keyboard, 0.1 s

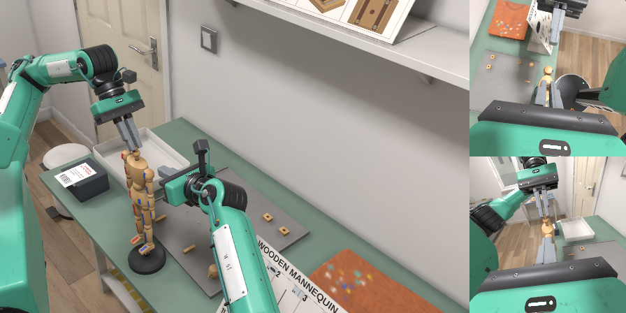R -127 612 757, -64 28 71, 74 0 67, 0. L -208 603 843, 42 80 -44, -73 1 -68, 7. Base. Camera 1795, 3 60 80, 100 -5 0

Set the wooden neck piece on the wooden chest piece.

L> f2 e1 x7
